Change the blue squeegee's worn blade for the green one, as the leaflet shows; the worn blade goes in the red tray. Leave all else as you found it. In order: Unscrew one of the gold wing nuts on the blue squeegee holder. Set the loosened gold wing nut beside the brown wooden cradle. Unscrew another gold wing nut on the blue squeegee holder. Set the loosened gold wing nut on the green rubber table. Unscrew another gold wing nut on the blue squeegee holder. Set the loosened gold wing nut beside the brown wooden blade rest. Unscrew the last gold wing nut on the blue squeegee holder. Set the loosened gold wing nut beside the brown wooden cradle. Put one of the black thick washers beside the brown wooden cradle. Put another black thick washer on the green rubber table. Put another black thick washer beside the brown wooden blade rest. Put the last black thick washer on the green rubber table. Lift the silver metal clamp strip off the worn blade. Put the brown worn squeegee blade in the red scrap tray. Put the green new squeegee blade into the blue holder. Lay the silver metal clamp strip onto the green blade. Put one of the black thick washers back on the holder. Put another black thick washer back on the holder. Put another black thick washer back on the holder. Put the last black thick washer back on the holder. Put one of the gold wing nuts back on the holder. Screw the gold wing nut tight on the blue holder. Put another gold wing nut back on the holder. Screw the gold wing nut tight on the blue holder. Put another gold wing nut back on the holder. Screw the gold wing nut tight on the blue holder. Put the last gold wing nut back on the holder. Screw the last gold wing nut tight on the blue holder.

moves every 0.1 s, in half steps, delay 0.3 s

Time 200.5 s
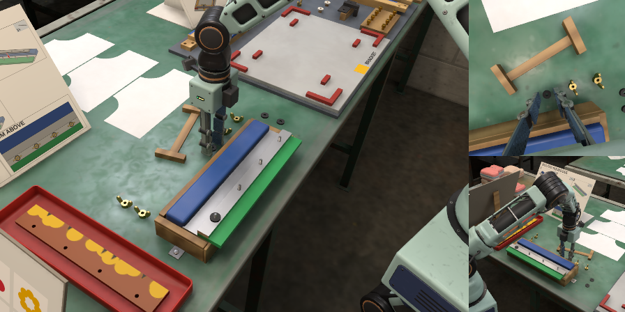C545 R494670432500600500553500585034e562546413

hold
hold
R499502497
hold
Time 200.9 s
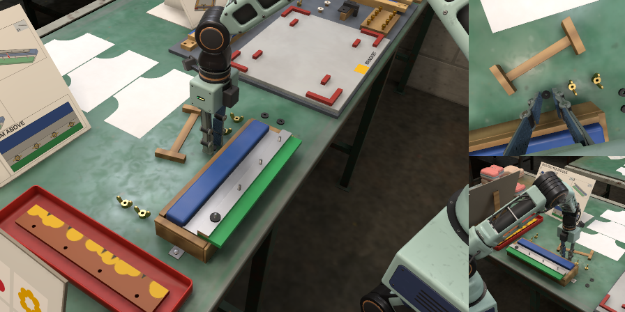C545 R495670433500600501553500585021e561546413

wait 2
R499496497
R499488497
R500468500
R500444500e520472493
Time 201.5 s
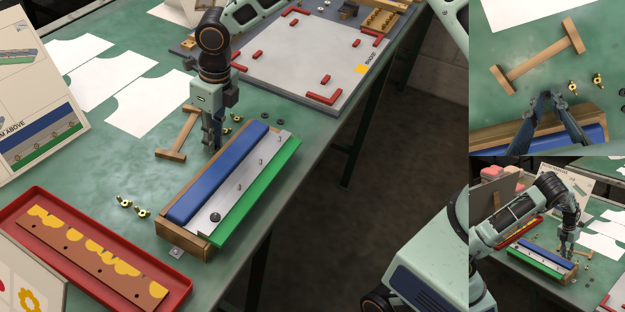C545 R495670432500600501553500585019e561546413

R503416493e528456483
R509402478e531442471
R519422441e529436460
R528458408e523438453
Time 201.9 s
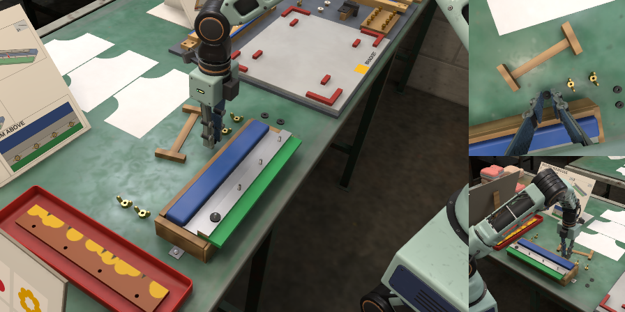C545 R494663432500600500553500585019e564542412

R533486388e515446450
R534496385e511454451
R537500383e508458452
R534502391e505464455
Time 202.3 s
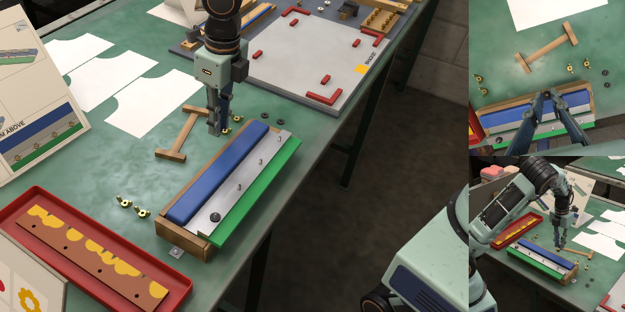C545 R498647420499600501553500585019e570528403

R527506416e499478465
R517510445e495490481
R509512471e493500495
R503512493e493504502
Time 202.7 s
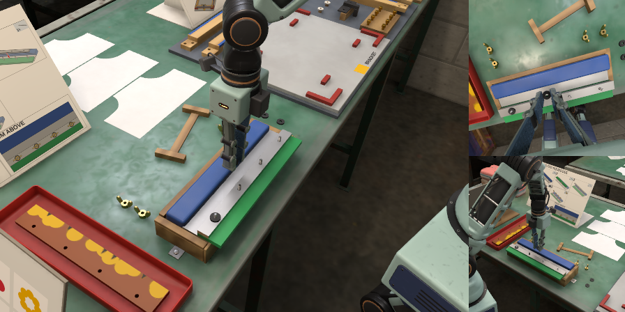C545 R506647395499600501553500585019e572518392

R500508500e496506505
hold
hold
hold
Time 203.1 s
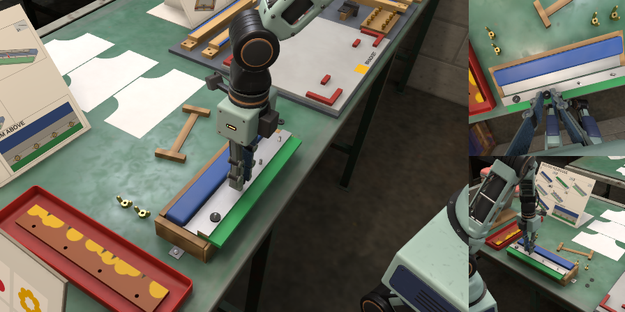C545 R509649387500600500553500585019e571517389

hold
R499502502
R499504502
R500508500
R500510500
R500510500
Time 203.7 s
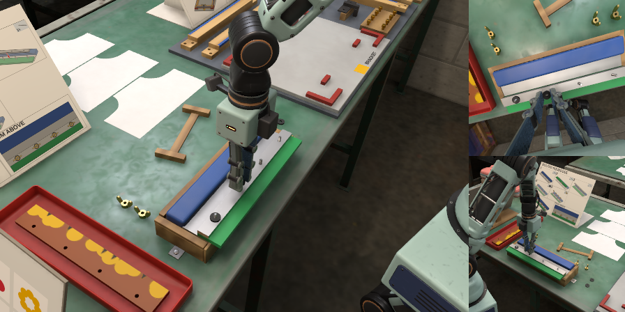C545 R509649387500600500553500585019e571518390

R500510500
R500510500
R500510500
R500508500
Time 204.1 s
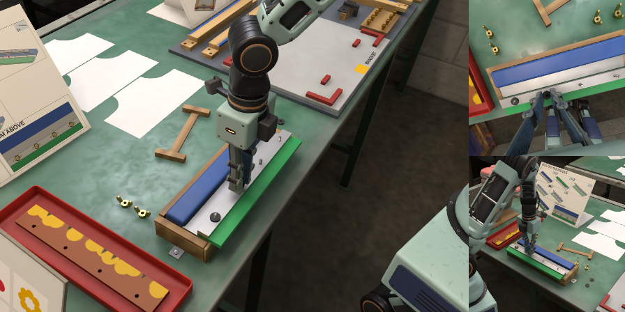C545 R508651388500600500553500585019e570519390

R500506500
hold
hold
R500502500500500500515
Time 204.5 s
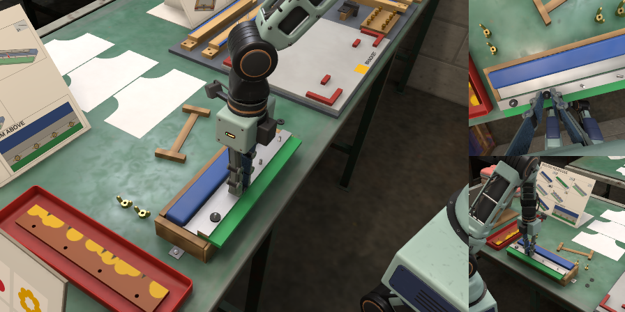C545 R508654388500600500553500585019e569520391

hold
hold
hold
R500496500
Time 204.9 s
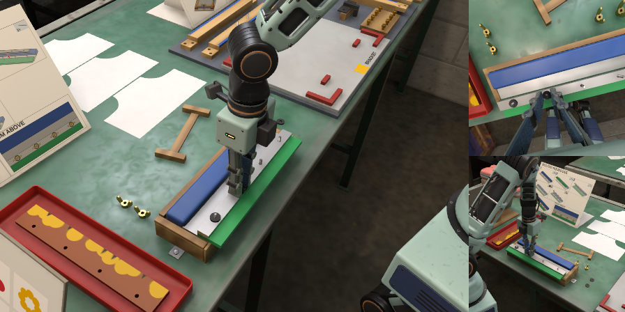C545 R508654388500600500553500585024e569520391

R500486500
R502472505
R505460515
R510462540500498500500
